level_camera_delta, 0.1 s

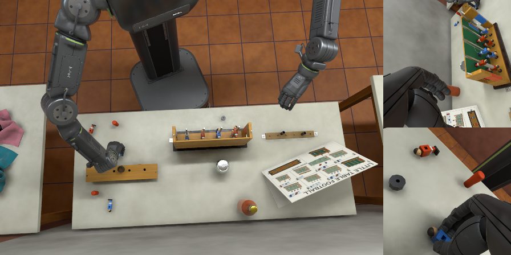R -350 1286 158, 1 98 -21, -4 21 98, 9, tips 13 26 104, 18 48 106, 4 47 105, -10 43 102, -23 44 92. L 341 956 312, 21 94 -27, 79 0 61, 50, tips 12 -8 104, 17 -71 105, 4 -71 105, -10 -71 102, -23 -73 92. Base. Camera 1946, 0 98 21, 100 0 0

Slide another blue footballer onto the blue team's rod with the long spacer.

R500491501500500500491t501518493i499488495m499496498r501497498l500500500 L500500500500500500501t500500500i500500500m500500500r500500500l500501500
